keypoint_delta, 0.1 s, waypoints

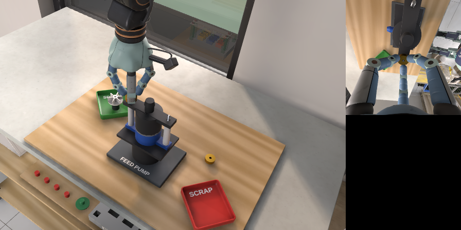R -52 482 542, 0 100 0, -80 1 -59, 20, tips 0 -18 147, 14 9 147, -17 10 147. Camera 689, 6 71 70, 100 -9 0

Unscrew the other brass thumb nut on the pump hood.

R500502500497501498504500504t500500499i502500500m502498499
